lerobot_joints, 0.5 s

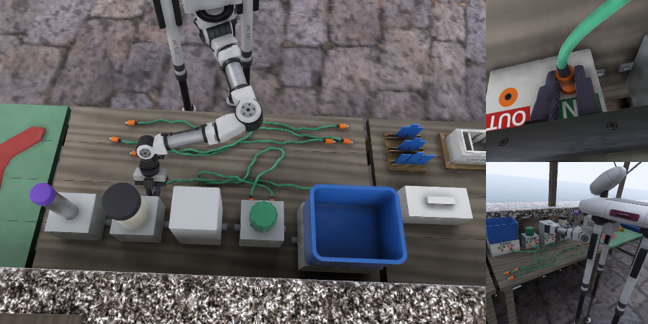R joints -10 86 99 104 -53 -78 -83, 713 -362 855, 49 -15 -86, 30 96 1, 18. Torso joints 649. Base. Camera 1188 -168 2139, -38 12 -92, 26 97 2
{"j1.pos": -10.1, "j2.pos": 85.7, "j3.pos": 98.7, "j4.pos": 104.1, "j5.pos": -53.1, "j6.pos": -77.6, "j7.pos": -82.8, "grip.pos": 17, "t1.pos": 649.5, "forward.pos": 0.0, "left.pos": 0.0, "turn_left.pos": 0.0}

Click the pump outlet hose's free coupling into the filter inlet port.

{"j1.pos": -10.2, "j2.pos": 85.7, "j3.pos": 98.7, "j4.pos": 104.2, "j5.pos": -53.1, "j6.pos": -77.7, "j7.pos": -82.7, "grip.pos": 31, "t1.pos": 649.5, "forward.pos": -0.1, "left.pos": 0.1, "turn_left.pos": 0.0}
